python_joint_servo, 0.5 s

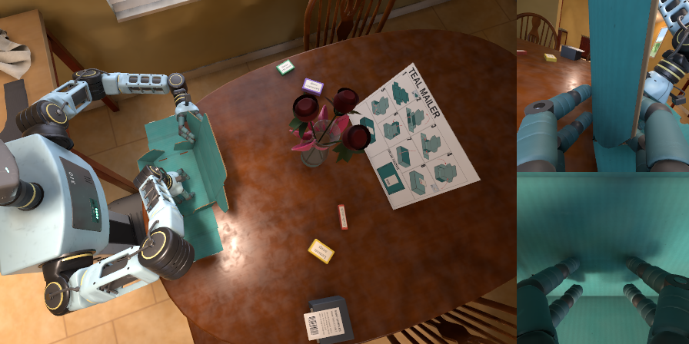R joints 113 6 -123 122 78 -59 27, 349 5 768, 28 0 -96, -1 100 0, 50, tips 19 -33 131, 19 33 131, -19 33 131, -19 -33 131. L joints 18 51 -28 92 144 -70 13, 446 143 861, 1 -100 -1, -96 -1 29, 16, tips 19 13 131, 19 -19 131, -19 -19 132, -19 11 131. Torso joints 577. Base. Camera 511 -300 1825, 10 25 -96, 94 -34 1
right.servo_j([1.978, 0.098, -2.142, 2.122, 1.361, -1.033, 0.466])
right.gripper.move(0.050)
right.move_thumb(0.019, -0.033, 0.131)
right.move_index(0.019, 0.033, 0.131)
right.move_middle(-0.019, 0.033, 0.131)
right.move_ring(-0.019, -0.033, 0.131)
left.servo_j([0.310, 0.891, -0.497, 1.610, 2.508, -1.224, 0.231])
left.gripper.move(0.016)
left.move_thumb(0.019, 0.013, 0.131)
left.move_index(0.019, -0.019, 0.131)
left.move_middle(-0.019, -0.019, 0.132)
left.move_ring(-0.019, 0.011, 0.131)
torso.move(0.577)
base.move(0.000, 0.000, 0.000)

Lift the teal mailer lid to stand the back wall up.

right.servo_j([1.967, 0.093, -2.158, 2.121, 1.331, -1.021, 0.483])
right.gripper.move(0.049)
right.move_thumb(0.019, -0.032, 0.131)
left.servo_j([0.133, 0.925, -0.364, 1.756, 2.492, -1.201, -0.078])
left.gripper.move(0.008)
left.move_thumb(0.019, 0.006, 0.131)
left.move_index(0.019, -0.018, 0.131)
left.move_middle(-0.019, -0.018, 0.131)
left.move_ring(-0.019, 0.005, 0.131)
